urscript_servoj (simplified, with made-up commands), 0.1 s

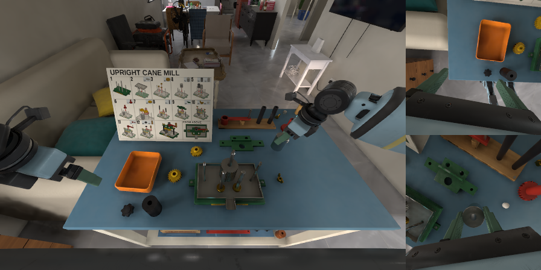R joints 101 58 -78 101 84 -76 -2, 542 -297 98, 18 19 -96, 70 -72 -1, 44. L joints 117 80 -79 143 93 -92 53, 342 311 185, 16 -2 -99, -18 -98 -1, 110. Torso joints 423. Base. Head 0 48. Camera 185 0 509, 67 0 -74, 0 -100 0
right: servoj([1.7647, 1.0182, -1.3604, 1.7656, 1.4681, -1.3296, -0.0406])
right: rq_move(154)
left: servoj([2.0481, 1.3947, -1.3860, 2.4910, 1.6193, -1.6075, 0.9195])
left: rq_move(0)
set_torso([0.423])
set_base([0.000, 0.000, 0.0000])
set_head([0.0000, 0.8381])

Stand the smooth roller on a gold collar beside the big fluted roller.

right: servoj([1.8261, 1.0268, -1.3560, 1.8831, 1.4917, -1.3849, 0.0728])
right: rq_move(177)
left: servoj([2.0449, 1.3961, -1.3885, 2.4921, 1.6161, -1.6048, 0.9190])
set_base([0.000, 0.000, -0.0003])
